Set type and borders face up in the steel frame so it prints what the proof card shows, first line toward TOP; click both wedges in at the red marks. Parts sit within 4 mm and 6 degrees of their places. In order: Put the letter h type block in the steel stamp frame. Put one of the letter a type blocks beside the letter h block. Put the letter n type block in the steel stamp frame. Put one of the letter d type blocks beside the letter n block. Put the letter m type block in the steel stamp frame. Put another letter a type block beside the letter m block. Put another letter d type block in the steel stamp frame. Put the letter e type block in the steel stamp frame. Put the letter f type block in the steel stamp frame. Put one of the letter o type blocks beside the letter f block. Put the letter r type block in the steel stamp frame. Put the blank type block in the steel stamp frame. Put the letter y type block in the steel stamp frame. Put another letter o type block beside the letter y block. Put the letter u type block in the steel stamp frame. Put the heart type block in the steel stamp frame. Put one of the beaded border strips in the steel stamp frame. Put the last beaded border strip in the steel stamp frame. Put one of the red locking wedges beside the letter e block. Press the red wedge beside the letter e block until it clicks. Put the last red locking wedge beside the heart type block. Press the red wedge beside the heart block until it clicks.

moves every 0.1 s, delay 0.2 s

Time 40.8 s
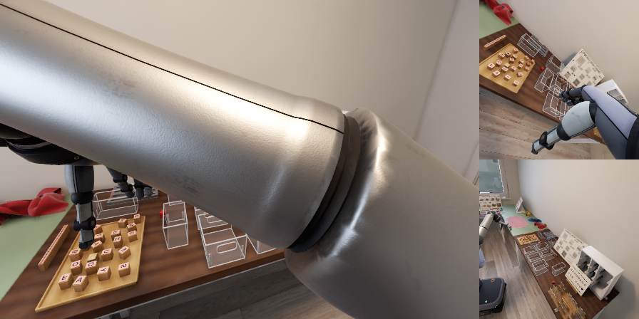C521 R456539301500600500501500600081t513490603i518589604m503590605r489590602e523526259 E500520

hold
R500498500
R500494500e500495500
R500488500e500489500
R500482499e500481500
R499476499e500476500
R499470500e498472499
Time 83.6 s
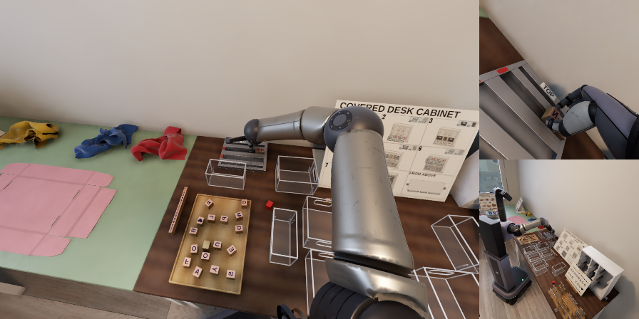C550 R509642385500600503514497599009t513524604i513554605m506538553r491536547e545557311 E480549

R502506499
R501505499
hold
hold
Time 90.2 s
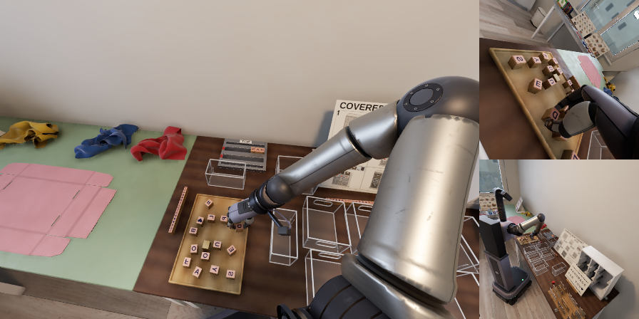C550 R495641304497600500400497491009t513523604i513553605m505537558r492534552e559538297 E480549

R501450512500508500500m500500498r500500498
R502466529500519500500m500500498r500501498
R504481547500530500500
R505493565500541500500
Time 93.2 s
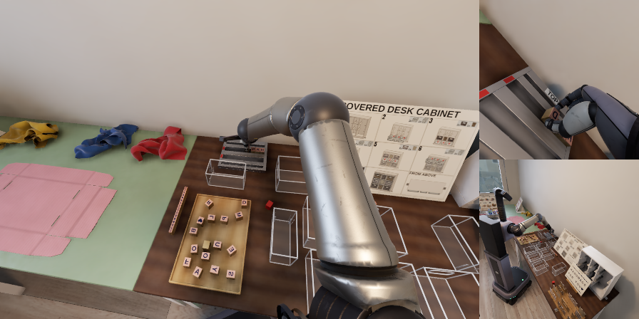C550 R504641386500600503516497599010t513523604i513553605m505538553r491536547e527550310 E480549

R503506498
R501506499
R500504499
hold
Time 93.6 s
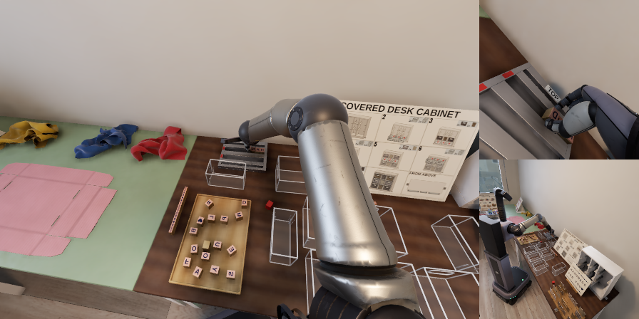C550 R506643386501600503517497599010t513523604i513553605m505538553r491536547e527551310 E480549

hold
Rr500501500
Rt500505499i501495499
R500498499t500499500i500501500r500499500
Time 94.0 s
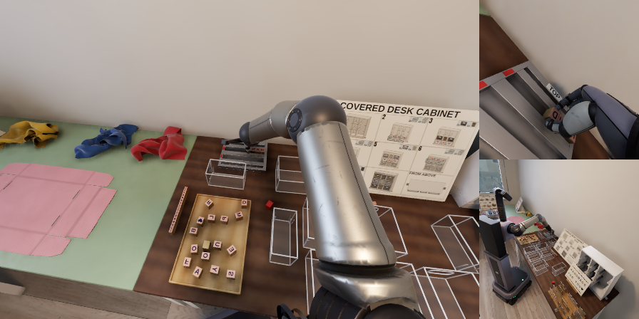C550 R506645386501600503517497599009t512523604i513553605m505538553r491536547e527552311 E480549

Rt500498500i500501500r500499500
R500496499t500497500i500502500
R499488499t500497500i500503500
R499477498
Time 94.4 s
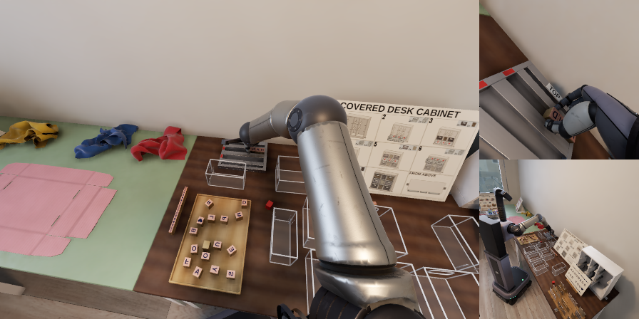C550 R506644386501600503517497599012t512522604i513555605m505538553r491535547e527552310 E480549

R498460495501502500500i500503500m500499503r500499502e505473490
R497448488500505500500t500499500i500502500m500499506r500499504e506462484
R495446472500512500500i500502500m500499506r500500506
R492453455500519500500m500500505r500500506
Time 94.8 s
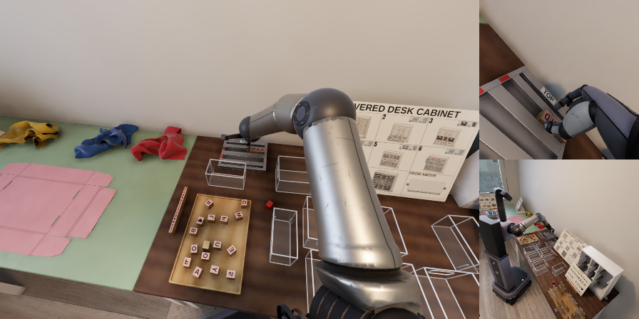C550 R506637385501600504517496598016t512519604i513558605m505537554r492535548e529548309 E480549

R490469436500527500500i500501500m500500502r500499505
R489484424500533499500m500500502r500499503
R489494416499537499500m500500502e467468468
R489498413499539499500
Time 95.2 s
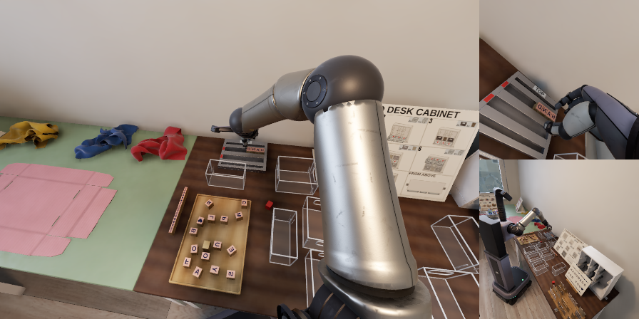C550 R503623372501600504537496593017t512519604i513560605m505537560r492534555e527533301 E480549

R489500412500539500500
R489500412500539499500
R489501414500538499500
R489502418499536499500m500500501e477492479
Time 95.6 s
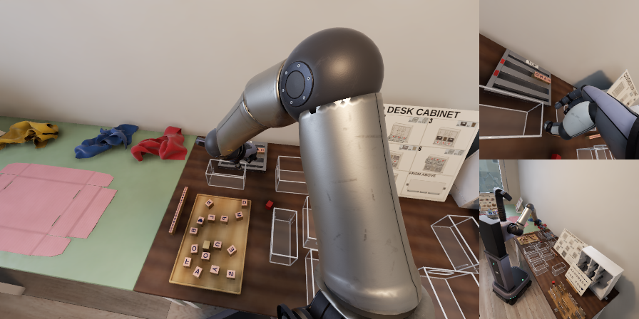C550 R499623345502600503572497570017t512519604i513560605m506537562r492534555e517524291 E480549

R491508432499530500500e479498486
R493517447499523500500e479505494
R495530467499515500500e477515505
R497540483e475524513
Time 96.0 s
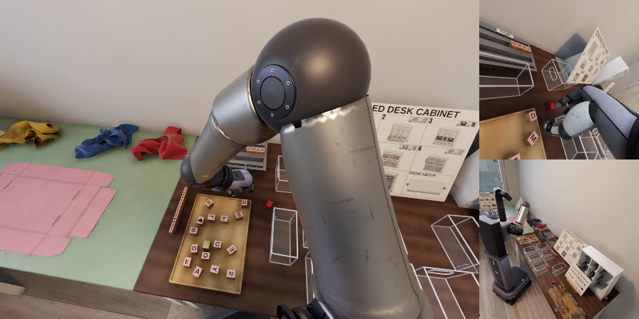C550 R496623321503600502592496539017t512519604i513560605m506536562r492534555e509520284 E480549

R499539493e478525514
R499531498
R499519499
R500509499
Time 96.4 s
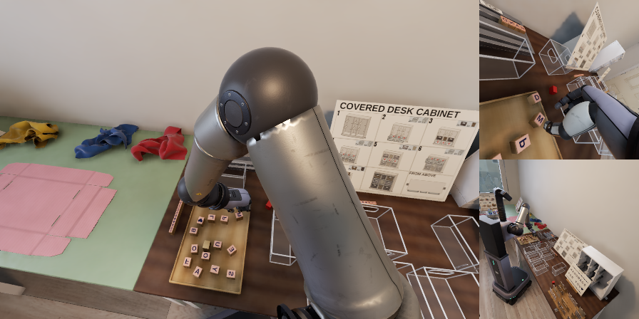C550 R496635315504600501595496530017t512519604i513560605m506536563r492534555e502526287 E480549

hold
hold
hold
R500504499
R500508499
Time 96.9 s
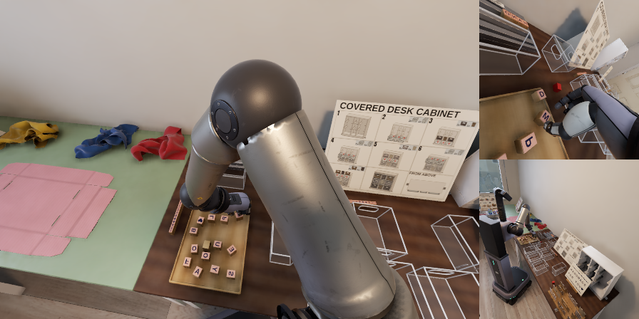C550 R495638315503600501595496530017t512519604i513560605m506536563r492534555e500529288 E480549

R500514500500499500500
R500516500e496513509
R500515500e499513511
R500512499500500500500e502511511
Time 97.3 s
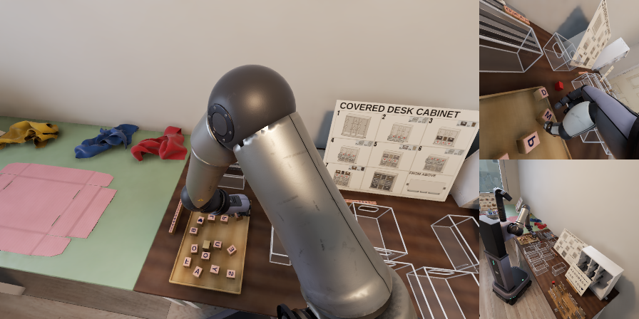C550 R496641315503600501595496530017t512519604i513560605m506536563r492534555e499531289 E480549

Re503507508
hold
hold
hold
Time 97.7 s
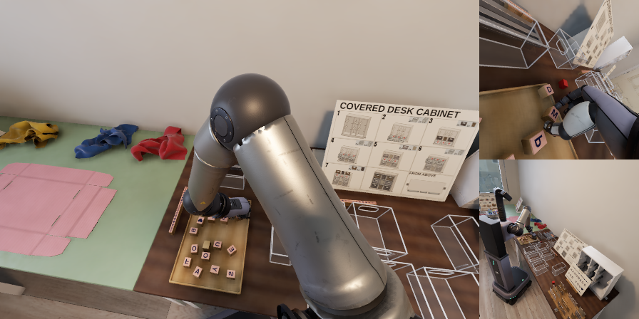C550 R496645315503600501595496530017t512519604i513560605m506536563r492534555e499534292 E480549

Rt501503500i500497500
Rt501504500i500496500
hold
Rt500503500i500496500
Rt500503500i500496500
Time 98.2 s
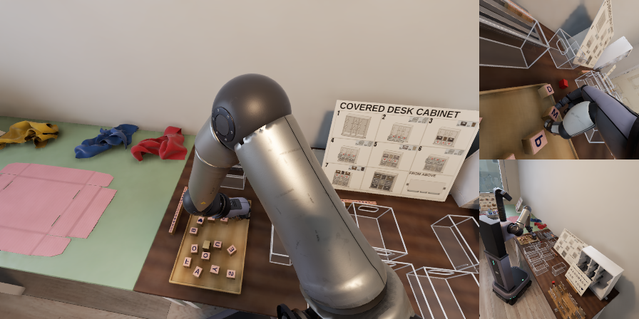C550 R496645315503600501595496530013t513522604i513557605m506536563r492534555e499535293 E480549

Ri500496500
Rt500501500i500498500
Rt500505499i501494498m500500498r500500499
Rt501509498i502490497m500500497r500500497
Rt501510497
R499498500t501512497i501490497m500500497
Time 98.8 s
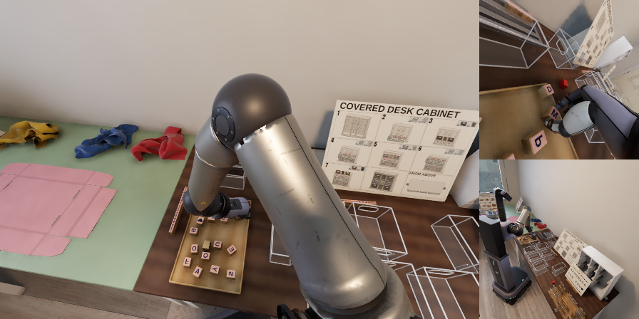C550 R496645315503600501595496530010t513523604i513554605m506537562r492534555e499535293 E480549

R500489500m500500497r500500498
R500476500r500500498
R500458499m500500497r500500498
R500445500
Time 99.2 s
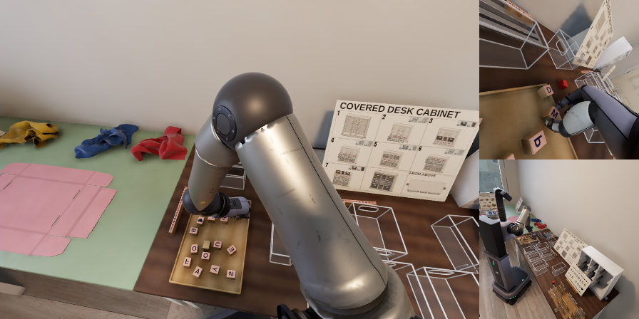C550 R496644315504600501595496530009t513524604i513554605m506537558r492534552e499534293 E480549

R500444505500497500500m500500497r500500498e529466480
R501451514500493500500
R501468533500485500500
R502482552500477500500m500501498r500501498
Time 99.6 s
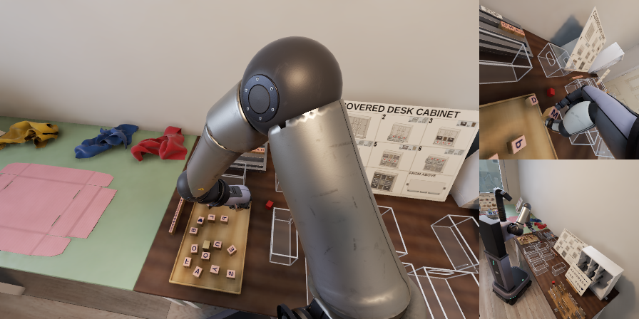C550 R496628316503600501595497532009t513524604i513554605m506537555r492534550e507524288 E480549

R502493569500470499500
R503498580500465499500e517512520
R504499586501462499500e519515523
R504499588501460500500r500501499e523519525
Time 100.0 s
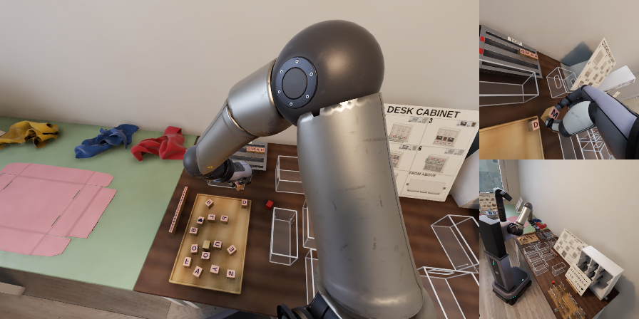C550 R496622332503600501584497554009t513524604i513554605m506538553r492535548e514522288 E480549

R505500589501460500500e526524527
R504502588501460500500e527531530
R505511584501462500500e524539532
R505522577501465500500
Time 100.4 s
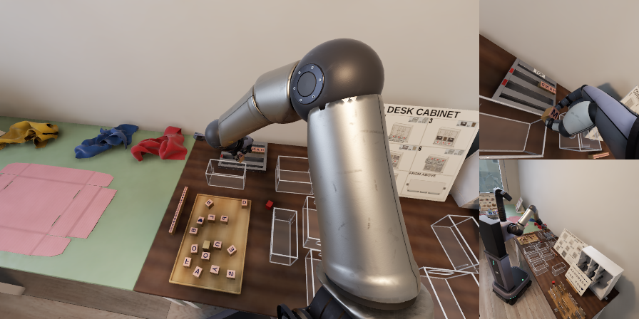C550 R497622360502600502554497584009t513524604i513554605m506538553r492536547e521527296 E480549

R504537560502472500500
R503546543502480500500
R501543523
R500534510
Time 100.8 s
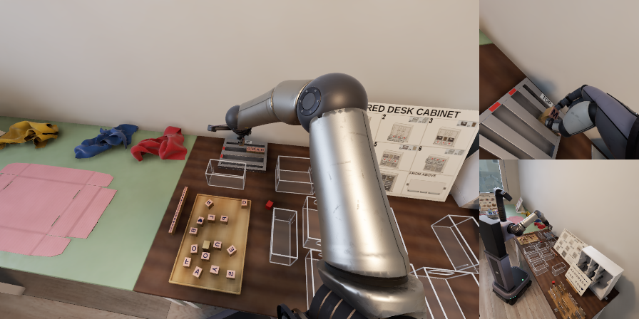C550 R499629383501600502521498598009t513524604i513554605m506538553r492536547e528541306 E480549

R499520502
hold
R499503499
hold
